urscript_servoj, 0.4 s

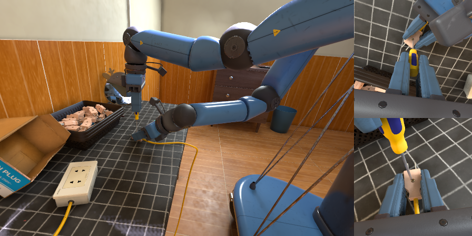R joints -29 19 70 -47 -56 -117, 664 -45 540, 78 -26 -57, -32 -95 1, 25. L joints -24 58 39 0 -96 35, 670 -46 652, 1 0 -100, -19 98 0, 15. Torso joints 375. Camera 450 513 879, 12 -91 -40, -99 -16 7
servoj([-0.5092, 0.3370, 1.2184, -0.8227, -0.9804, -2.0421]) # right
rq_move(186) # right
servoj([-0.4187, 1.0046, 0.6778, -0.0036, -1.6775, 0.6097]) # left
rq_move(213) # left
set_torso([0.375])

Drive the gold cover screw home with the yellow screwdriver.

servoj([-0.5087, 0.3382, 1.2162, -0.8210, -0.9816, -2.0425]) # right
rq_move(254) # right
servoj([-0.4151, 0.9977, 0.6669, 0.0029, -1.6630, -0.3350]) # left
rq_move(254) # left
